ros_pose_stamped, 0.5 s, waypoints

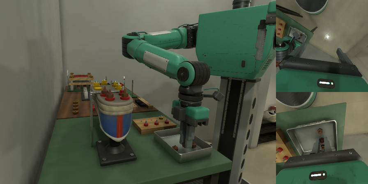R 557 62 31, 0 0 -100, 37 93 0, 15. L 474 253 295, -1 0 -100, 0 100 0, 110. Camera 1001 299 286, -68 -70 -21, -72 69 4
right_pose: {position: {x: 0.5569, y: 0.0617, z: 0.0309}, orientation: {x: 0.187, y: 0.982, z: 0.002, w: 0.002}}
right_gripper: {position: 0.0151}
left_pose: {position: {x: 0.4735, y: 0.2528, z: 0.2952}, orientation: {x: 0.000, y: -1.000, z: 0.000, w: 0.003}}
left_gripper: {position: 0.1100}

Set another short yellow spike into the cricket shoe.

right_pose: {position: {x: 0.5573, y: 0.0617, z: 0.0252}, orientation: {x: 0.186, y: 0.982, z: 0.001, w: 0.006}}
right_gripper: {position: 0.0301}
left_pose: {position: {x: 0.4735, y: 0.2525, z: 0.2952}, orientation: {x: 0.000, y: -1.000, z: -0.001, w: 0.003}}
